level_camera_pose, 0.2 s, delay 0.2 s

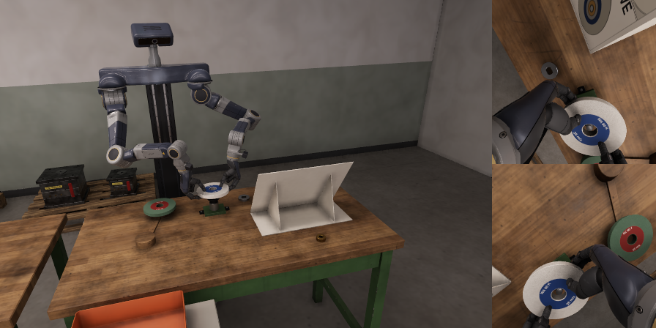R -222 665 1296, 67 64 37, -56 77 -31, 16, tips 15 33 123, 24 65 125, 6 64 125, -10 43 56, -22 41 51. L -127 666 1351, -67 64 -37, -56 -77 -31, 17, tips 14 -33 123, 23 -65 125, 6 -65 125, -10 -43 56, -22 -42 51. Base. Camera 782, -1 38 93, 100 3 0
R445666574567564537444577469016t500500500i500500500m500500500r500500500l500500500 L468667588433564463444423469017t500500500i500500500m500500500r500500500l500500500 B500500500

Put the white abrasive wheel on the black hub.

R445669574566565537443576469001t504525489i498484495m500485492l501499501 L468669588433565463443424468002t503474489i498516495m500515493
